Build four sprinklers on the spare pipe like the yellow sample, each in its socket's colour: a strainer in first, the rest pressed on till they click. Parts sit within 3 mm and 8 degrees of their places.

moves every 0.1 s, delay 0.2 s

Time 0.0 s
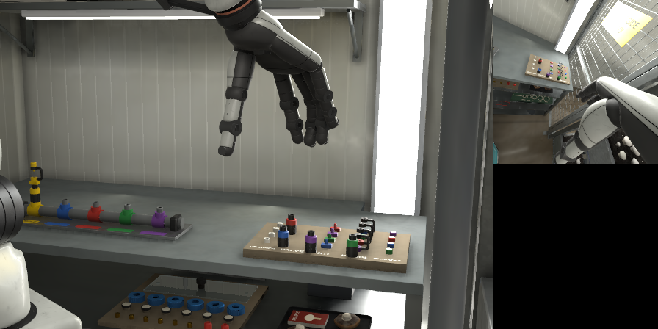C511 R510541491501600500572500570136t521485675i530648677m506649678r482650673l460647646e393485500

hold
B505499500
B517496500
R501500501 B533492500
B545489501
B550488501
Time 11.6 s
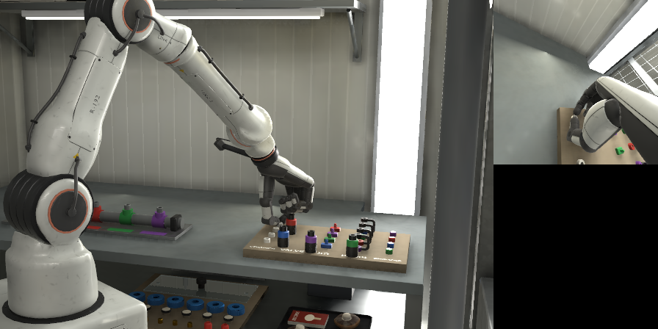C511 R524617633500600500571500570000t524550655i526580657m509562605r486557594l470556585e445494544

Rm500500495r500500496l501501496
Rt501510496i502490495m500500496r500500496l501501496
R499499499m500500496r500501496
Rm500500496r500501496l500501497
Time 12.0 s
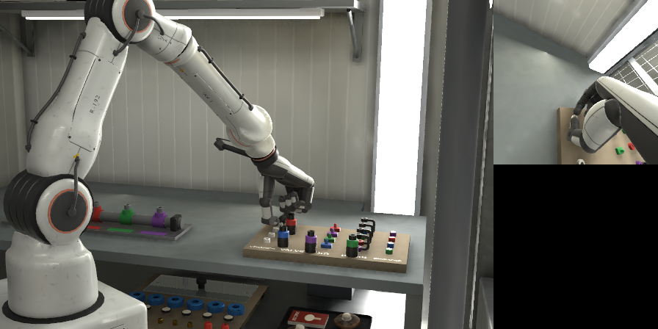C511 R524617633500600500571500570000t525551655i526579657m509562599r486557589l470557580e445494544

Rt501509496m500500496r500501496l500501497
R499499499m500500496r500501496l500501497
R499497499m500500496r500501496l500501497
R499494499
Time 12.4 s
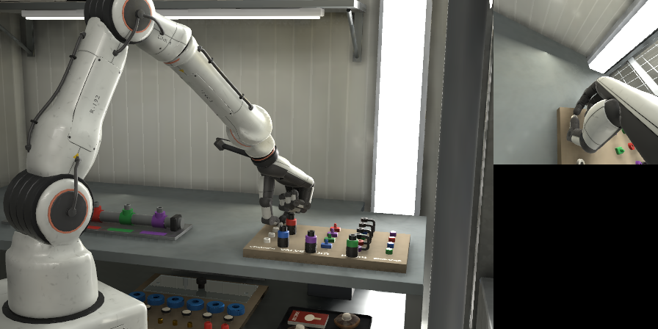C511 R524617633500600500571500570000t525551655i526580657m509562594r486558584l469558576e445494544

R500490499m500502498r500502498l500501498
R499487499
R495484500500499500500
R488482500500497500500m500500499r499502499
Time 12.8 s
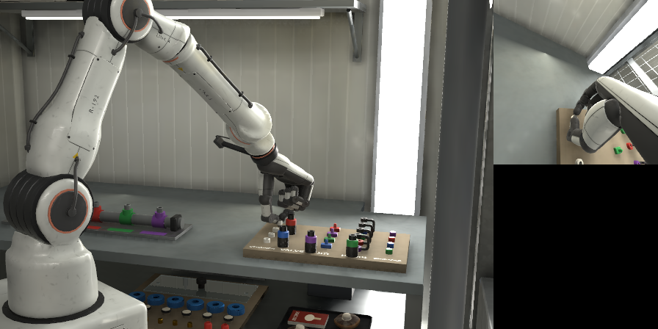C511 R524614633500600500571500570000t525551655i526579657m509563590r486559580l469559573e444493542

R475481500500495500500
R462483500500492501500
R451485500500490501500
R444487501500488501500
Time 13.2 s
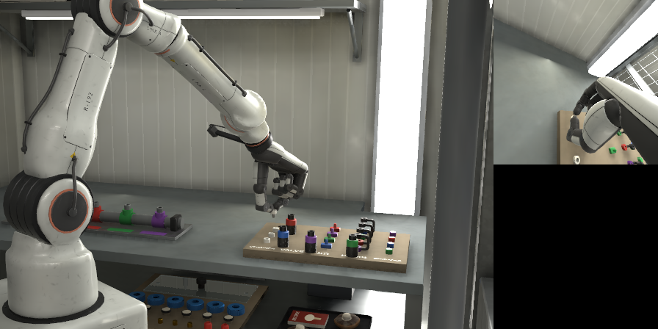C511 R516606634500600500567500574000t525551655i526579657m509564589r486561579l469560572e437490537

R442489501500488501500
R441490501499488501500
R441490501499487501500
R441491501500487502500
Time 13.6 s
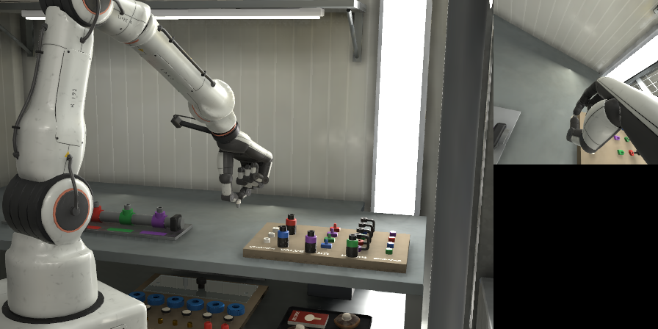C511 R492601634501600500554499584000t525551655i526579657m509564589r486561579l469560572e426486527

R442492500500488502500
R443493500500489502500
R449496501500491502500
R457499501500492502500
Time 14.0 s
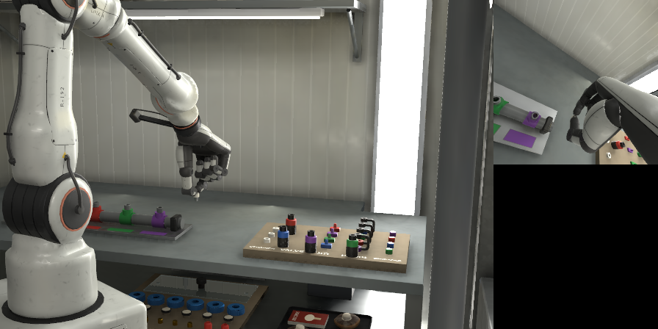C511 R466597635501600500537500593000t525551655i526579657m509564589r486561579l469560572e420485517

R469502500500495502500
R479503500
R489502500
R497500500500499501500
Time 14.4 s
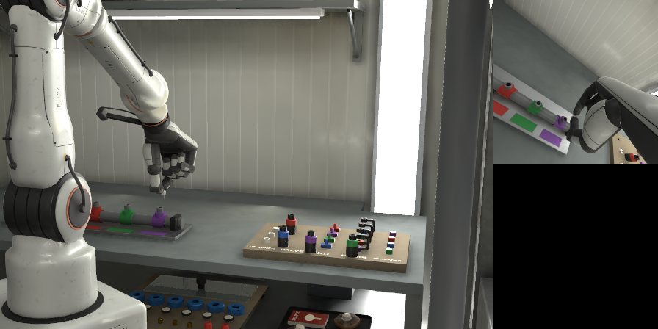C511 R450597635501600500528500596000t525551655i526579657m509564589r486561579l469560572e418485514

hold
hold
R500500499
hold
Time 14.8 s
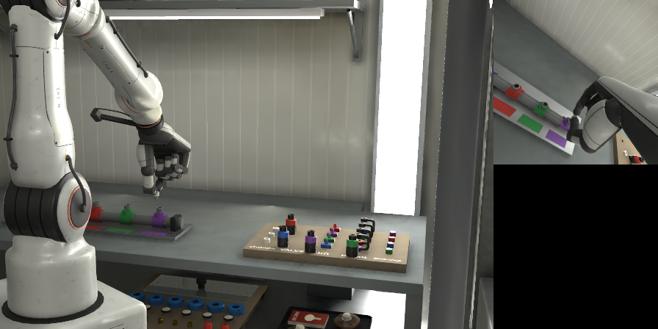C511 R448598635500600500527500596000t525551655i526579657m509564589r486561579l469560572e418485514

hold
R501500499
hold
hold
hold
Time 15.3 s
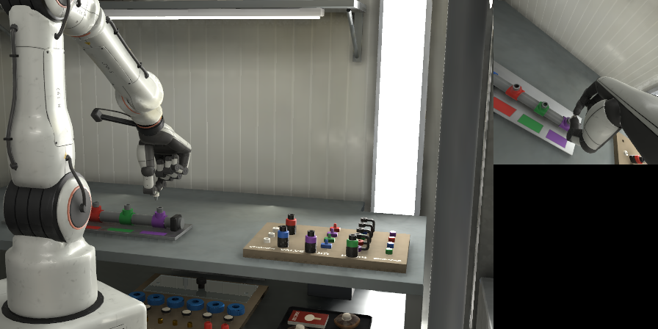C511 R448598635500600500527500596000t525551655i526579657m509564589r486561579l469560572e418485514

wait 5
R501500500
R502502501
R503503501
R503503501
R503503501
R503503501
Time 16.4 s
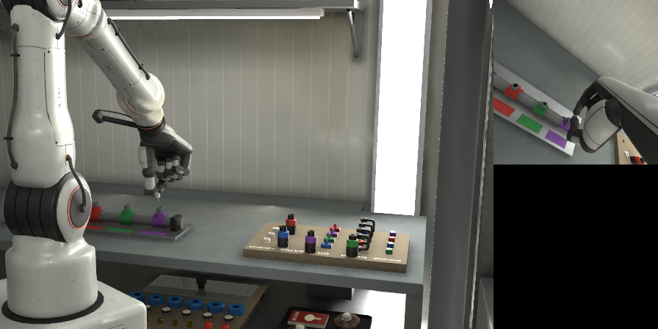C511 R449599636500600500527500596000t525551655i526579657m509564589r486561579l469560572e419485516

R503503500
R501504499
R500505499
R500505499
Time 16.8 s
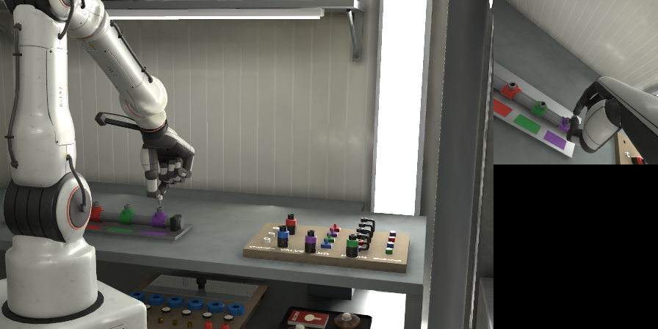C511 R450601636500600500527500596000t525551655i526579657m509564589r486561579l469560572e419485518

R500504499
R500504499
R500504499
R501503499
